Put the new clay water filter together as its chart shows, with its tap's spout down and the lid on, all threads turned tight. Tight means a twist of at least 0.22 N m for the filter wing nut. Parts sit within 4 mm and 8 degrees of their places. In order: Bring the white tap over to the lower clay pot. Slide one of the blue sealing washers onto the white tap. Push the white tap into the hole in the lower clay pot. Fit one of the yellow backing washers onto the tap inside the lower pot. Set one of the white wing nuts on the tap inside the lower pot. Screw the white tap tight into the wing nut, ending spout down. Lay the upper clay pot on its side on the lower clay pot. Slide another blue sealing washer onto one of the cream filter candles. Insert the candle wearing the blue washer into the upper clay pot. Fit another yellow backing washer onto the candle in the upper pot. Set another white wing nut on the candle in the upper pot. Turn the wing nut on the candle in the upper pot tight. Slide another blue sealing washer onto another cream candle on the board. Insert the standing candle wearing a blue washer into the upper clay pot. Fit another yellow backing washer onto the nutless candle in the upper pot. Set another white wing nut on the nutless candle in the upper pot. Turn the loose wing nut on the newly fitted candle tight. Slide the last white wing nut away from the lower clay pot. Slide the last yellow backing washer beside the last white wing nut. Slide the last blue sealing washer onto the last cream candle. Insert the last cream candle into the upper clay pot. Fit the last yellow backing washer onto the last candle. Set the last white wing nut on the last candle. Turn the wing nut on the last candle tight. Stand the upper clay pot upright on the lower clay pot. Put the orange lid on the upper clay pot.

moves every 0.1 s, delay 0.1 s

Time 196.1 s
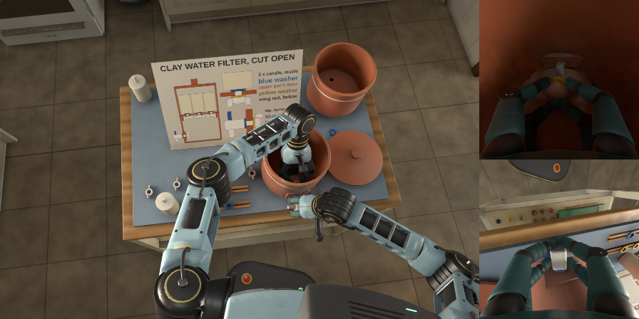C571 R545765301474595516404474495000t519495630i519508631m481518631r481482631e624718250 L543766326504589455401499490019t518515630i519480631m481494631r481504631e484698302

Ri500497499 Li499519493
Li499519493
Li499519493
Li499519492
Li498519492
Li498519492
L498499499i498519493
Li498519493
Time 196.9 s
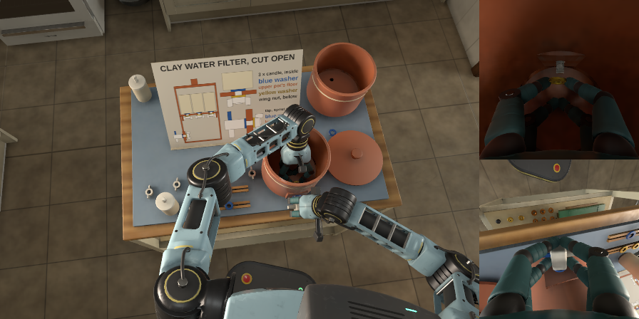C571 R545765301474595516404474495000t519495630i519508630m481518631r481482631e624718250 L543767326504590456401500490019t518515630i519481630m481494631r481504631e484699302

Li498519493
Li498519492
Li498519492
Li498519492
Li498519492
L499500498498500500500i498519493
L499501497496500499500i498519493
